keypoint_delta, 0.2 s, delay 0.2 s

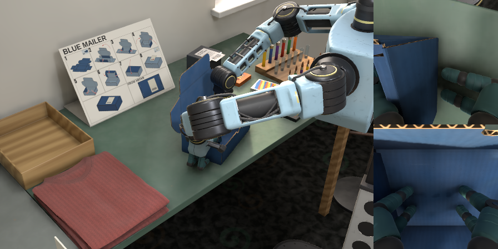R 123 992 1357, 0 100 0, -49 0 -87, 70, tips 19 -43 129, 19 44 129, -19 43 129, -19 -42 129. L 63 1003 1217, 19 92 34, -46 39 -80, 20, tips 19 15 107, 19 -22 109, -19 -22 109, -19 15 108. Base. Camera 1807, 0 58 82, 100 0 0

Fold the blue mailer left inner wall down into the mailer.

R502512501499500496504500503t500498501i500496501m500498501r500499500 L498518495515488524499499497t500500500i500508497m500508497r500500500 B500500500
